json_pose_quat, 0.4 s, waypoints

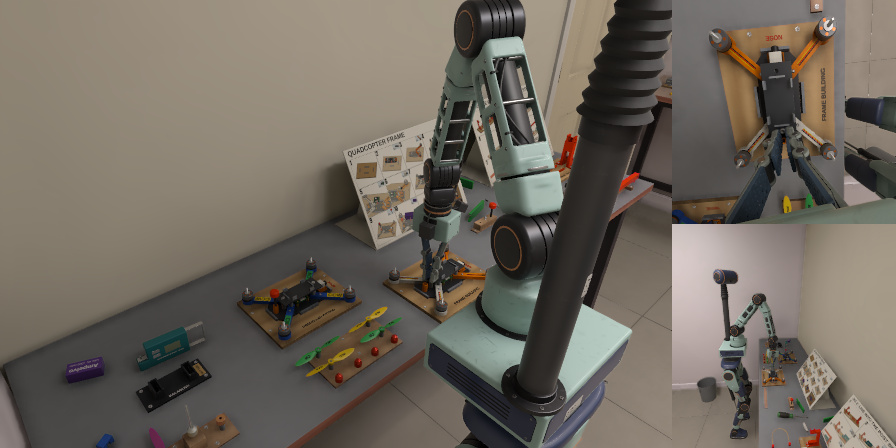R 344 -151 65, 0 0 -100, -99 -17 0, 8. Base. Camera -277 664 833, 66 -54 -53, -64 -77 -1
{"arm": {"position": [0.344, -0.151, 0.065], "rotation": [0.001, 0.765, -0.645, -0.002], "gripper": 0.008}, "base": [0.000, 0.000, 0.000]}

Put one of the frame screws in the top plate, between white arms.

{"arm": {"position": [0.348, -0.150, 0.065], "rotation": [0.000, 0.665, -0.747, -0.002], "gripper": 0.012}}
